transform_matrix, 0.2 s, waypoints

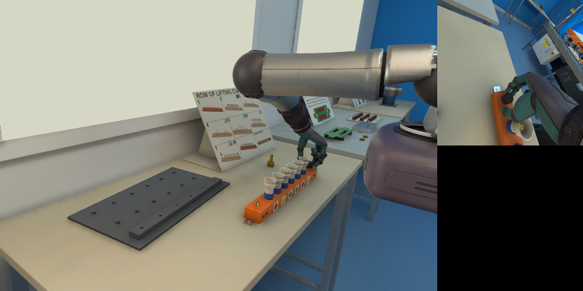R 382 -380 57, 1 1 -100, -68 -74 -2, 33, tips 15 23 124, 24 70 125, 6 71 126, -10 41 64, -21 39 59. Base. Camera 96 671 418, 51 -81 -29, -84 -55 6
matrix: 0.736 -0.677 0.008 0.382 -0.677 -0.736 0.014 -0.380 -0.004 -0.016 -1.000 0.057; gripper: 0.033; thumb: 0.015 0.023 0.124; index: 0.024 0.070 0.125; middle: 0.006 0.071 0.126; ring: -0.010 0.041 0.064; little: -0.021 0.039 0.059
base: 0.000 0.000 0.000

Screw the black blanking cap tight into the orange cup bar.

matrix: 0.955 -0.296 0.004 0.380 -0.296 -0.955 -0.001 -0.380 0.004 0.000 -1.000 0.059; gripper: 0.025; thumb: 0.015 0.027 0.125; index: 0.024 0.066 0.126; middle: 0.006 0.065 0.126; ring: -0.010 0.040 0.066
